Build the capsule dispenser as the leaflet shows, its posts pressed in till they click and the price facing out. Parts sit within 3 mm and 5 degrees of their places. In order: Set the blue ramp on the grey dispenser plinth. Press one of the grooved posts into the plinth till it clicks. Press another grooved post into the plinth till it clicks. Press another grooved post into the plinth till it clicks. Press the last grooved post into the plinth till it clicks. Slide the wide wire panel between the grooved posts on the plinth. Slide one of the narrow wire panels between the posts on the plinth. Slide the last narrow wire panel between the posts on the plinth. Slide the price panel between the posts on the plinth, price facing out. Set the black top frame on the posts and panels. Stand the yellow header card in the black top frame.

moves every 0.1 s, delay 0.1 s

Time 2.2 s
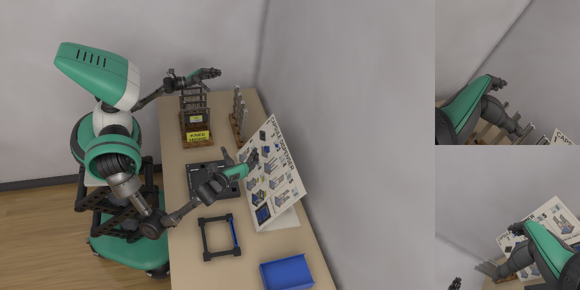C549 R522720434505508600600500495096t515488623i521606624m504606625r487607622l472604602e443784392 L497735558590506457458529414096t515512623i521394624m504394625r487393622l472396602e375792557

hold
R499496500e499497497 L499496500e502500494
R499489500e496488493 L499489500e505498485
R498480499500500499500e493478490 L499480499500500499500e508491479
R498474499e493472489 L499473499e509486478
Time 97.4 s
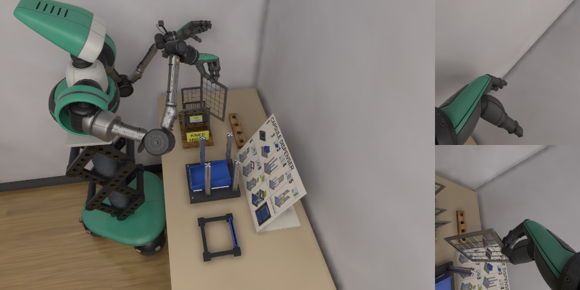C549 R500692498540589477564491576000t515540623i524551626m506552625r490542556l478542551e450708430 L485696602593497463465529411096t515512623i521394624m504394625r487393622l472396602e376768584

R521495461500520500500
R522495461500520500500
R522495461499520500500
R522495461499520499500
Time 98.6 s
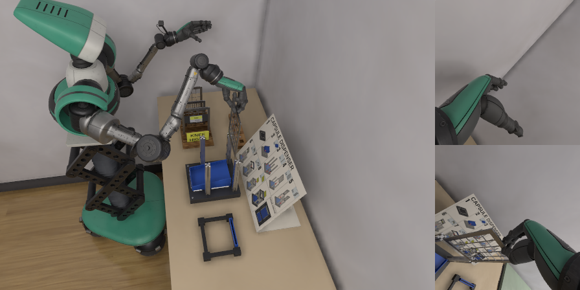C549 R519696461519589458597490523000t515539623i524551626m506551625r490542556l478542551e447706422 L485696602593497463465529411096t515512623i521394624m504394625r487393622l472396602e376768584

hold
hold
R500501500
R500502501500500499500
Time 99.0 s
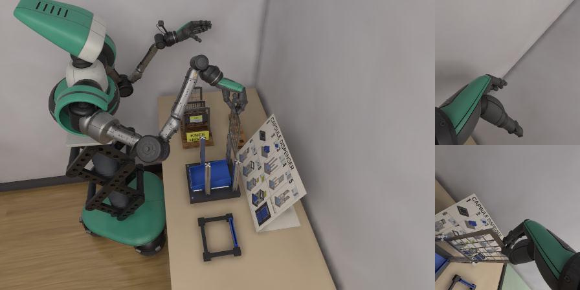C549 R519696461519589458597490523000t515539624i524551626m506551625r490543556l478542551e447706422 L485696602593497463465529411096t515512623i521394624m504394625r487393622l472396602e376768584

R500503501500500498500
R500502501500499498500
R500501500
hold
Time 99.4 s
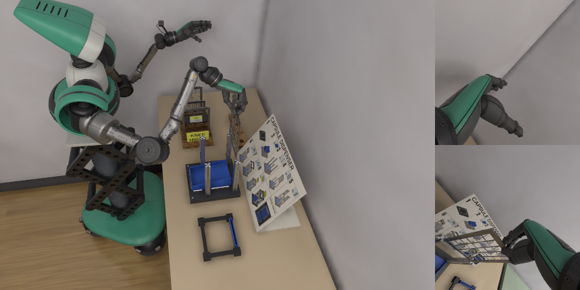C549 R519697461521588458596488524000t515539624i524551626m506551625r490543556l478542551e446708421 L485696602593497463465529411096t515512623i521394624m504394625r487393622l472396602e376768584

hold
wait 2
R500499500
R501499500
hold
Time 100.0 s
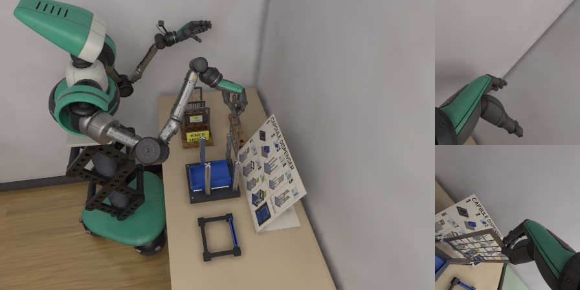C549 R520697461521588458596488524000t515539624i524551626m506551625r490543556l478542551e446708421 L485696602593497463465529411096t515512623i521394624m504394625r487393622l472396602e376768584

R501500500
R501500499500501500500
R500501499
R500503500
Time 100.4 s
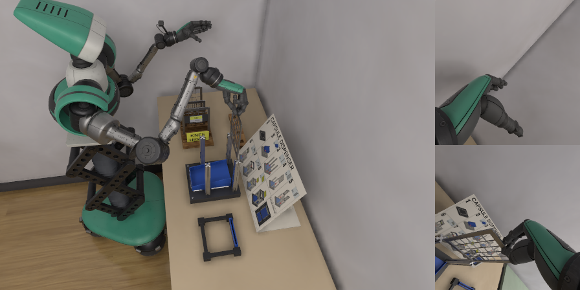C549 R520698461521588458597488523000t515539624i524551626m506551625r490543556l478542551e446708421 L485696602593497463465529411096t515512623i521394624m504394625r487393622l472396602e376768584

R500505500
R500505500e498500496
R499505500
R499505500
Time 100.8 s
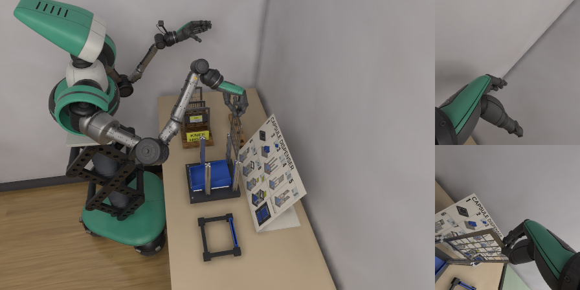C549 R520700461521588458597488523000t515539624i524551626m506551625r490543556l478542551e446708420 L485696602593497463465529411096t515512623i521394624m504394625r487393622l472396602e376768584

R500504500
hold
hold
R499499500
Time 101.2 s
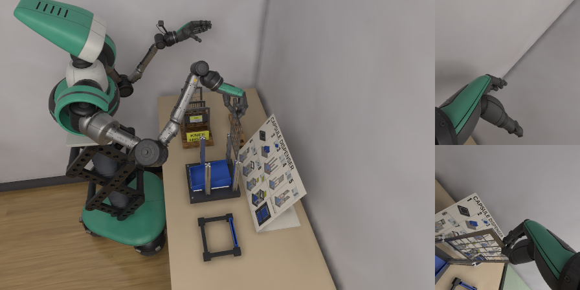C549 R520701461521588458597488523000t515539624i524551626m506551625r490543556l478542551e445709420 L485696602593497463465529411096t515512623i521394624m504394625r487393622l472396602e376768584

hold
R499502500
R499507500500500499500
R499512500
R498514501500499499500
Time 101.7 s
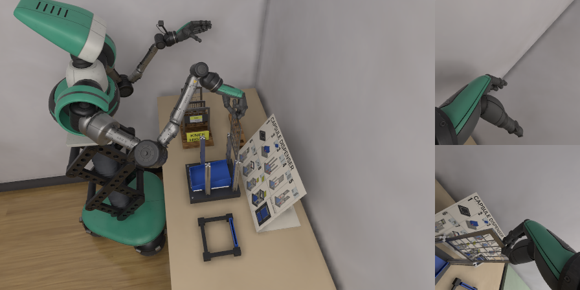C549 R520704461522588458596487523000t515539624i524551626m506551625r490543556l478542551e445710418 L485696602593497463465529411096t515512623i521394624m504394625r487393622l472396602e376768585

R498519501
R499525500
R500531500
R500534500t509549464i490469480
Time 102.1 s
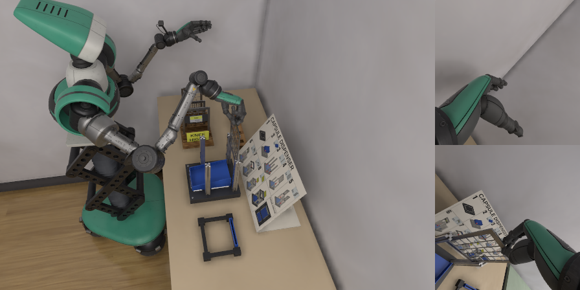C549 R520714461522588458596487524000t515539624i524551626m506551625r490543556l478542551e442715416 L485696602593497463465529411096t515512623i521394624m504394625r487393622l472396602e376768585

R500536500
R500537500
R500537500
R500537500
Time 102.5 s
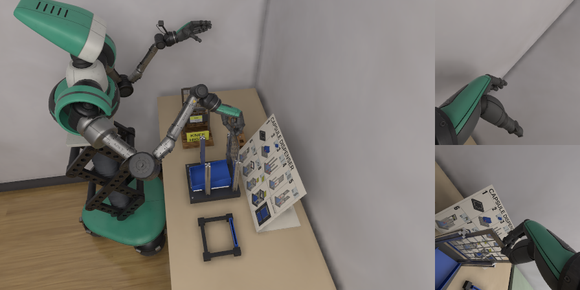C549 R520730461522588458596487524000t515539624i524551626m506551625r490543556l478542551e438722413 L485696602593497463465529411096t515512623i521394624m504394625r487393622l472396602e376768585

R500537500e491509494
R500537500
R500532500
R500525500
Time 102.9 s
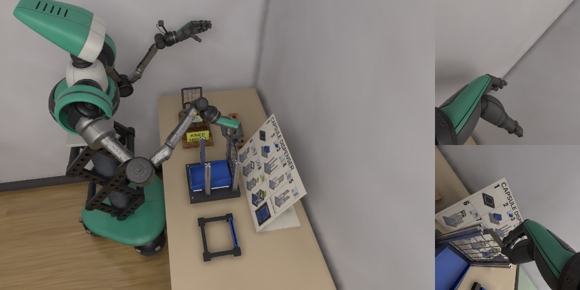C549 R520744461522588458596487524000t515539624i524551626m506551625r490543556l478542551e434726411 L485696602593497463465529411096t515512623i521394624m504394625r487393622l472396602e376768584

R500516500
R500511500
R500507500
hold
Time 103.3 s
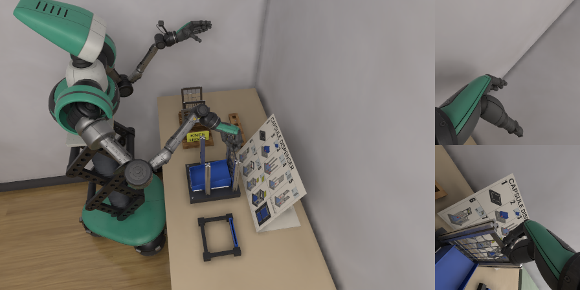C549 R520750461522588458596487524000t515539624i524551626m506551625r490543556l478542551e433728410 L485696602593497463465529411096t515512623i521394624m504394625r487393622l472396602e376768584

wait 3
R500501500t506541476i492475486m498480488
Rt502515494i497491496m499493496
Rt500499500i500501500m500501500
Rt500499500i500501500
Rt500499500i500502500m500502500
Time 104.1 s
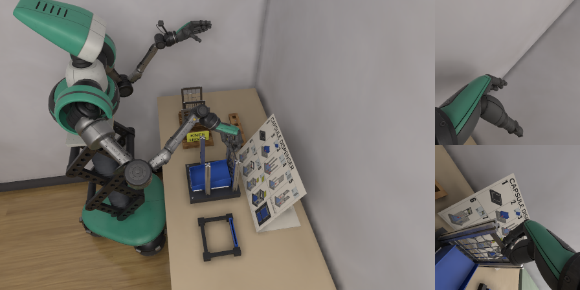C549 R520750461522588458596487524001t515537624i524552626m506553625r490543556l478542551e433728410 L484696602593497463465529411096t515512623i521394624m504394625r487393622l472396602e376768584

R500500499t500499500i500502500m500502500
R500497499t500496500i500507500m500506500r500499501l500499501
R500494500t500491500i500511499m500509500r500498504
R500489500t500494500i500508499l501498505
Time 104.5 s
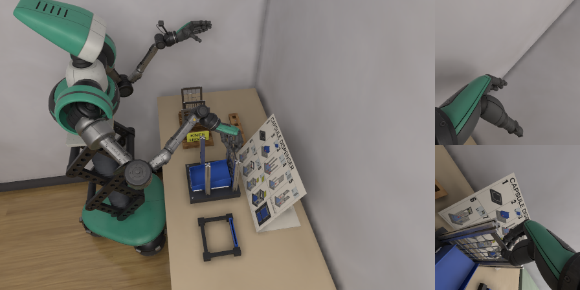C549 R520750461522588458596487524008t515534624i524557626m506557625r490542557l478541551e433727410 L485696602593497463465529411096t515512623i521394624m504394625r487393622l472396602e376768584

R500485501t500498500i500504500r500499507l501499503
R500481500l501499506
R500479500r500500504
R500482500r500500502
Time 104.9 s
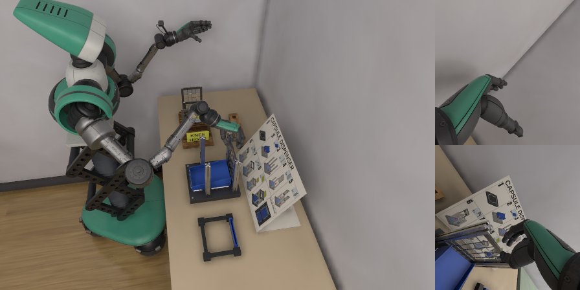C549 R520744461522588458596487524018t515530624i524563626m506563625r490540564l479539557e435726411 L485696602593497463465529411096t515512623i521394624m504394625r487393622l472396602e376768584

R500486500l500500502
R499493500r500500501
hold
R500499500
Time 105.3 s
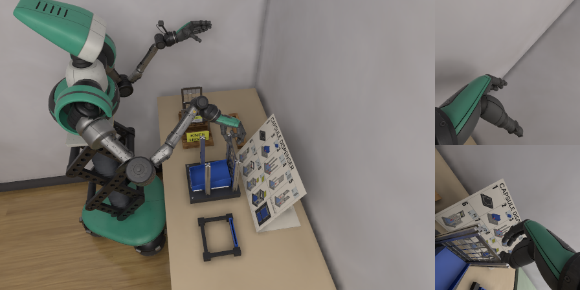C549 R520739461522588458596487524018t515530624i524563626m506563625r490540566l479539560e435725411 L485696602593497463465529411096t515512623i521394624m504394625r487393622l472396602e376768584

hold
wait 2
R497495504500498500500
R494491509500495500500
R489492517499490500500
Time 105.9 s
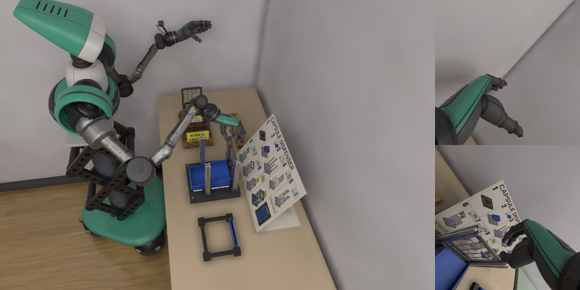C549 R519737463524588459595487527018t515530624i524563626m506563625r490541566l479539560e436724411 L485696602593497463465529411096t515512623i521394624m504394625r487393622l472396602e376768584

R484497524499486500500
R481500529500483501500e498499497
R480499531500482501500
R480499532500481501500
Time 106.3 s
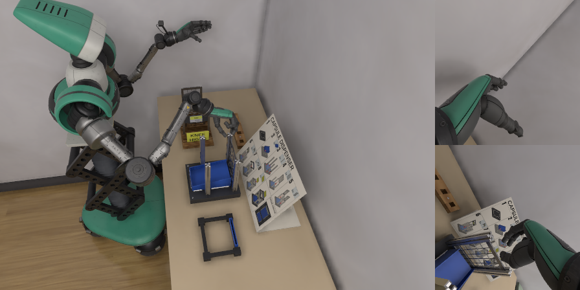C549 R512736474532588464587488548018t515530624i524563626m506563625r490541566l479539560e435724410 L485696602593497463465529411096t515512623i521394624m504394625r487393622l472396602e376768584

R479500533500481501500
R479500533500481501500
R479500532500481501500
R480500532500481501500
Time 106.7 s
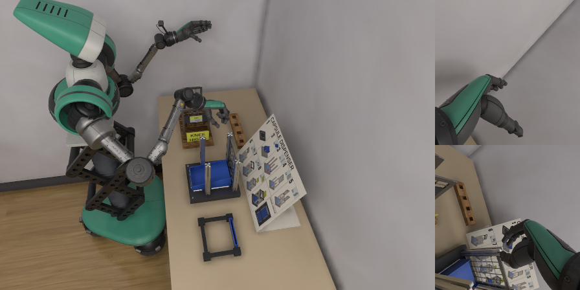C549 R504736488539588474571489570018t515530624i524563626m506563625r490541566l479539560e435725411 L485696602593497463465529411096t515512623i521394624m504394625r487393622l472396602e376768584

R480500532500481501500
R480500532500481501500
R480500532500481501500
R480500532500481501500
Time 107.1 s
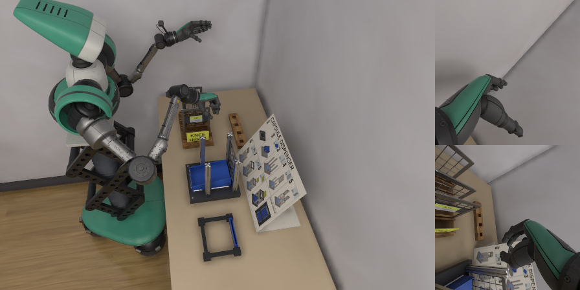C549 R496736502544589485550490586018t515530624i524563626m506563625r490541566l479539560e437727415 L485696602593497463465529411096t515512623i521394624m504394625r487393622l472396602e376768584

R480500532500481501500
R481499532501481501500
R481499532501482501500e508499512
R481500532500482501500e508500513
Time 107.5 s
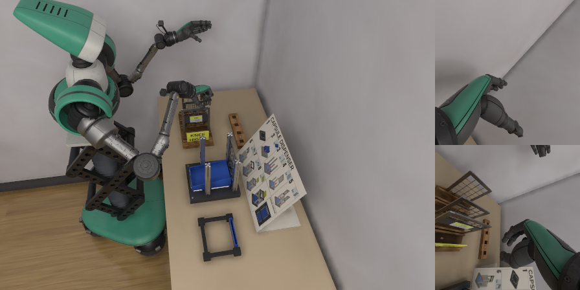C549 R487736516545589497525490596018t515530624i524563626m506563625r490541566l479539560e440727420 L485696602593497463465529411096t515512623i521394624m504394625r487393622l472396602e376768584

R480500531500481501500
R480500532500481501500
R481500532500481501500
R482500531500481501500
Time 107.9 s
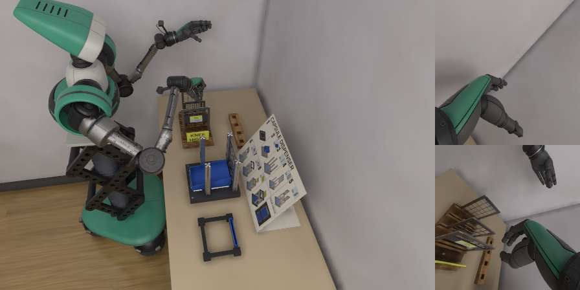C549 R479736530543590508499491600018t515530624i524563626m506563625r490541566l479539560e443728427 L485696602593497463465529411096t515512623i521394624m504394625r487393622l472396602e376768584

R482502529500482500500
R486510523500486500500
R490519516501491501500
R495524508501495501500
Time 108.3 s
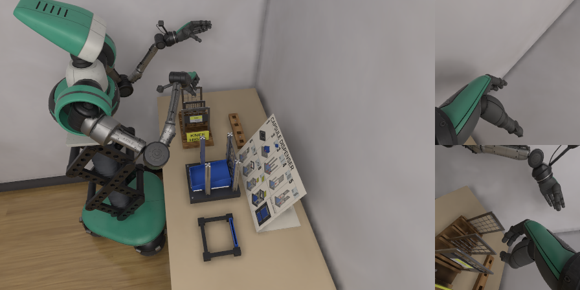C549 R473740540540590517478491597018t515530624i524563626m506563625r490541566l479539560e445730433 L485696602593497463465528411096t515512623i521394624m504394625r487393622l472396602e376768584

R499522502
R500513500
hold
R499500500
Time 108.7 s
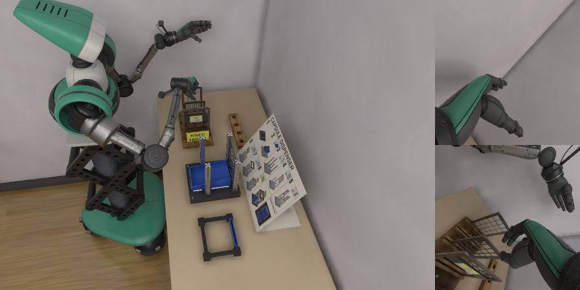C549 R473746541540590518477491597018t515530624i524563626m506563625r490541566l479539560e443733433 L485696602593497463465529411096t515512623i521394624m504394625r487393622l472396602e376768584

hold
R500501500
R501509500
R502517501t500502500i500496500m500497500
R502521500t500504500i500494500m500495500
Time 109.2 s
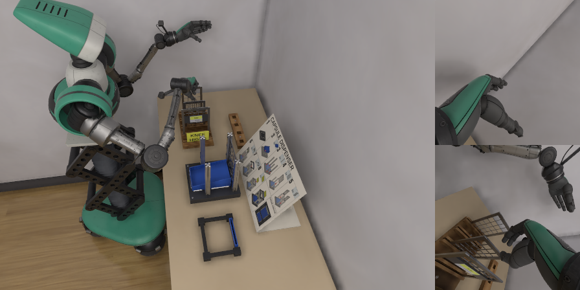C549 R473749541539590518477491597018t515530624i524563626m506563625r490541566l479539560e442734432 L485696602593497463465529411096t515512623i521394624m504394625r487393622l472396602e376768584

R501518500t500504500i500494500m500495500
R500511500t500504500i500494500m500495500
R500504500t500504500i500494500m500495500
R500501500t500504500i500494500m500495500
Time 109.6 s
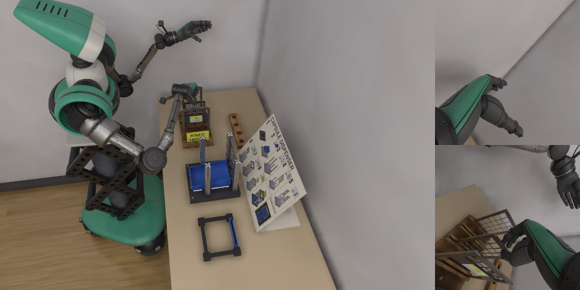C549 R473755541540590518477491597006t515535624i524556626m506557625r490541566l479539560e441736432 L485696602593497463465529411096t515512623i521394624m504394625r487393622l472396602e376768584

Rt500504500m500495500
Rt501509497i498493497m500496497l500500499
Rt504530485i495483491m499486491r500500498l500500498
Rt508547468i492475485m498478484r500500497l501500497
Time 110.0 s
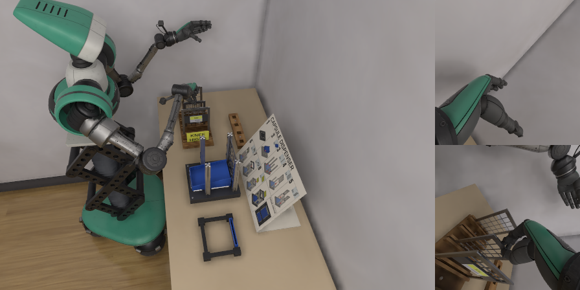C549 R473755541540590518477491597000t515537624i524552626m506552625r490541566l479539559e441736432 L485696602593497463465529411096t515512623i521394624m504394625r487393622l472396602e376768584

Rt510549463i493471483m499476483r500500497
Ri494471482r500500497l501500497
Rr500500497
R500498500t508547464r500500497l500500498
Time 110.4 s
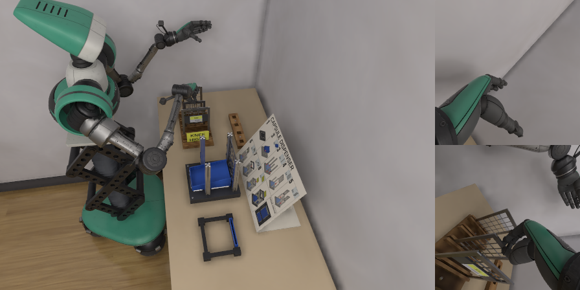C549 R473755541540590518477491597000t516540623i524552626m506552624r490540562l479539556e441736432 L485696602593497463465529411096t515512623i521394624m504394625r487393622l472396602e376768584

R500490500r500500497l500500498
R500480500
R499472500r500501497l500501498
R499465500
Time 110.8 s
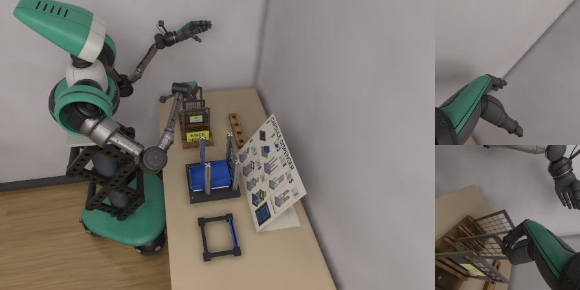C549 R474750541540590518477490597000t516540623i524552626m506552624r490540559l479540553e443734433 L485696602593497463465529411096t515512623i521394624m504394625r487393622l472396602e376768584

R499456500
R499449500t508547465r499501499l500501499
R500446500
R500445499
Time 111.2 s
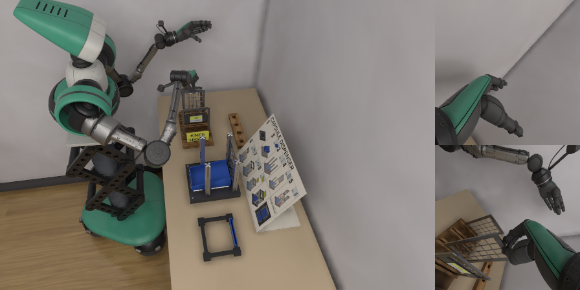C549 R473732541540590518477491597000t516540623i524552626m506552624r490542557l479541552e448725437 L485696602593497463465529411096t515512623i521394624m504394625r487393622l472396602e376768584

R501446494r500501499l500501499
R503448487
R507453477
R511458468
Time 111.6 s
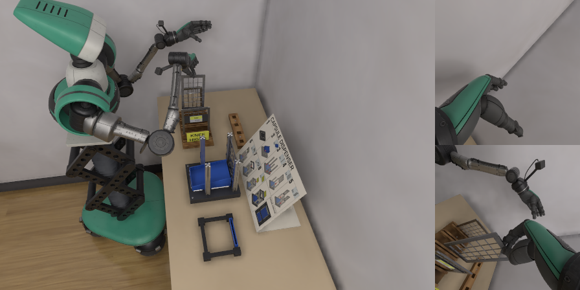C549 R474710538540590518477490597000t516540623i524552626m506552624r490542556l478542551e451715438 L485696602593497463465528411096t515512623i521394624m504394625r487393622l472396602e376768584

R514467459
R515475454
R516483451
R517489450e489496469
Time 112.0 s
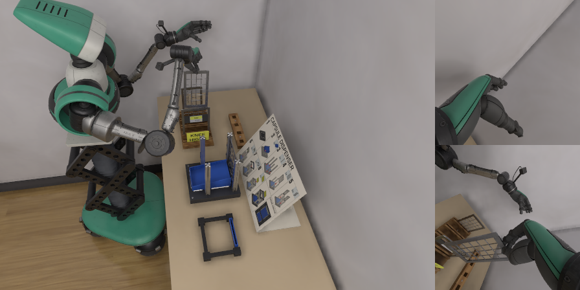C549 R480697520540590519477490597000t516540623i524552626m506552624r490542556l478542551e449711429 L485696602593497463465529411096t515512623i521394624m504394625r487393622l472396602e376768584

R517493449
R517494448
R518494448
R518494449
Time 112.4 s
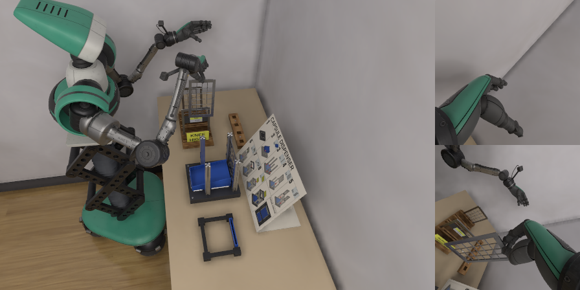C549 R487694499540590519477490597000t516540623i524552626m506552624r490542556l478542551e444711417 L485696602593497463465529411096t515512623i521394624m504394625r487393622l472396602e376768585

R517494449
R517494449
R517495449
R517495449
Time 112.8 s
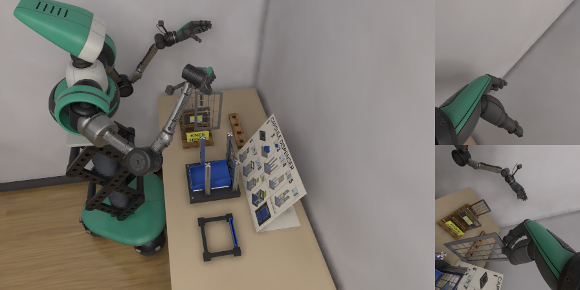C549 R495692478540590519477490597000t516540623i524552626m506552624r490542556l478542551e439710410 L485696602593497463465529411096t515512623i521394624m504394625r487393622l472396602e376768585

R517495448
R517494449t507546466m498476484r500501500
R517494449
R517495451
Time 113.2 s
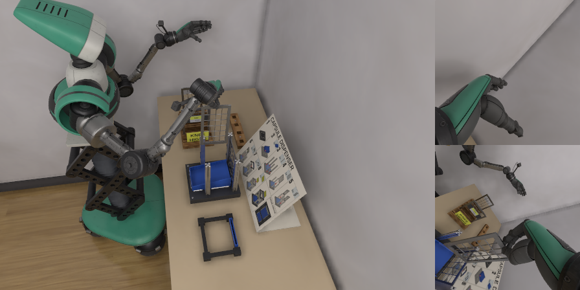C549 R502690456539590519477490597000t515540623i524552626m506552624r490543556l478542551e437706407 L485696602593497463465529411096t515512623i521394624m504394625r487393622l472396602e376768584

R515501458
R511508467
R506515481e494502493
R503518492e492506492
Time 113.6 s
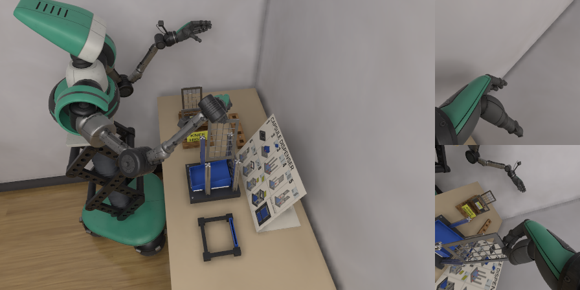C549 R507692440539590519477490597000t515541623i524552625m506552625r490543556l478542551e436705405 L485696602593497463465529411096t515512623i521394624m504394625r487393622l472396602e376768584

R500512499
R500504500
hold
hold
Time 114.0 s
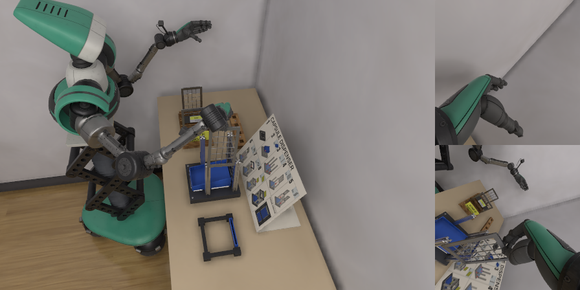C549 R508696439540590518477490597000t515541623i524552625m506553625r490543556l478542551e435706404 L485696602593497463465529411096t515512623i521394624m504394625r487393622l472396602e376768584

hold
R499500500502500500500
R499501500504500499500
R499501499505500499500
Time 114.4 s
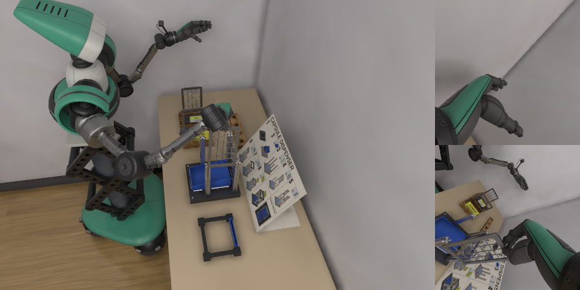C549 R508696439540590520477489597000t515541623i524552625m506553625r490543556l478542551e434707404 L485696602593497463465529411096t515512623i521394624m504394625r487393622l472396602e376768584

R499501499505500498500
R499501499506500498500
R499501500506500498500
R499501500505499499500
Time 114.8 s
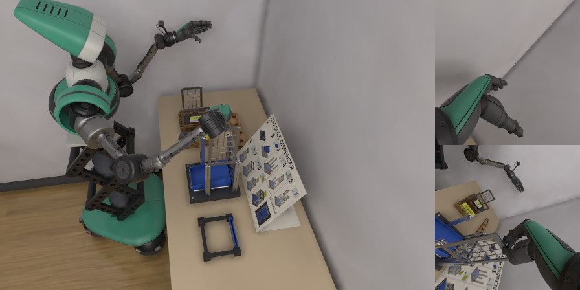C549 R507697439542587527477482596000t515541623i524552625m506553625r490543556l478542551e432709402 L485696602593497463465529411096t515512623i521394624m504394625r487393622l472396602e376768584

R499501500504499499500
hold
hold
hold
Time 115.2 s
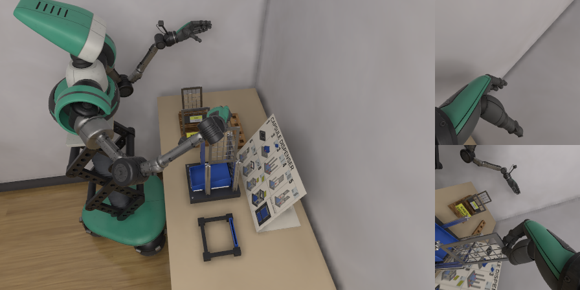C549 R507697439543585531476478594000t515541623i524552625m506553625r490543556l478542551e431711401 L485696602593497463465529411096t515512623i521394624m504394625r487393622l472396602e376768584

R500500500501500499500
R500500500502500499500
R500500500502501499500
R499500499
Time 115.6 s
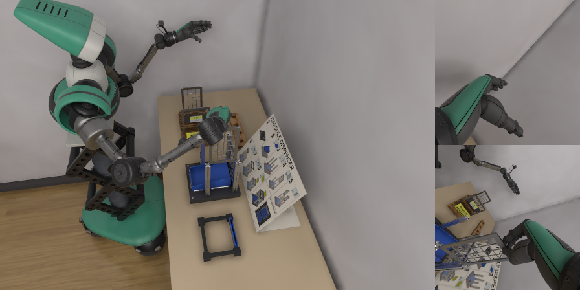C549 R507697439544584533476476594000t515541623i524552625m506553625r490543556l478542551e430711401 L485696602593497463465529411096t515512623i521394624m504394625r487393622l472396602e376768584

R499500499501500500500
hold
Rt507546467i491470482m498475483
hold
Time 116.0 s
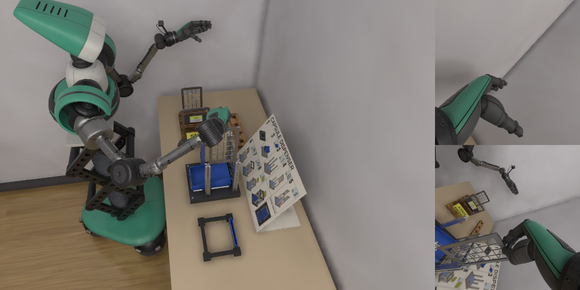C549 R507697439544583533476475594000t515541623i524552625m506553625r490543556l478542551e430712401 L485696602593497463465529411096t515512623i521394624m504394625r487393622l472396602e376768584

hold
hold
R500500501
hold
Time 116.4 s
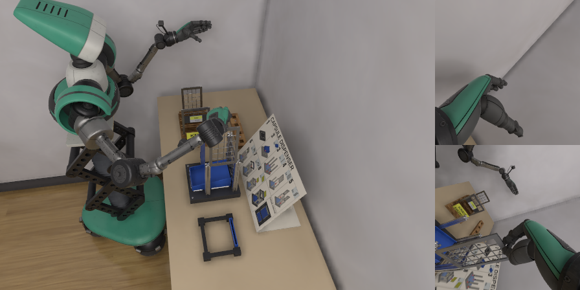C549 R507697439544583533476475594000t514541623i524551626m506553625r490543556l478542551e430712401 L485696602593497463465529411096t515512623i521394624m504394625r487393622l472396602e376768584

R500500501
R500499501m498474481
R500499501500501500500t509544468i491470481m498476483
R500500501t513538469i494482488m497472480
